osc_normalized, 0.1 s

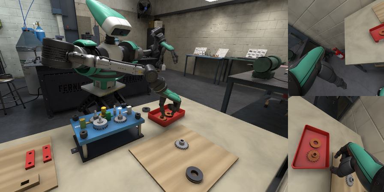R 554 -192 76, 0 0 -100, 68 73 0, 17, tips 15 25 124, 15 70 126, 6 43 73, -10 40 66, -22 40 59. L 379 228 252, 1 0 -100, -100 0 -1, 96, tips 15 12 123, 21 -106 124, 4 -106 125, -13 -107 122, -28 -104 102. Base. Camera 728 -752 383, -44 82 -36, 87 49 3

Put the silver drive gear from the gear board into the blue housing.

[0.105, -0.110, -0.009, -0.003, 0.001, -0.165, 0.64, 0.000, 0.000, 0.000, 0.000, 0.000, 0.000, 0.000, 0.000, 0.000, 0.000, 0.000, 0.000, 0.000, 0.000, 0.000, 0.000, 0.000, 0.000, 0.000, 0.000, 0.000, -1.00, 0.000, 0.000, 0.000, 0.000, 0.000, 0.000, 0.000, 0.000, 0.000, 0.000, 0.000, 0.000, 0.000, 0.000, 0.000, 0.000, 0.000, 0.000]
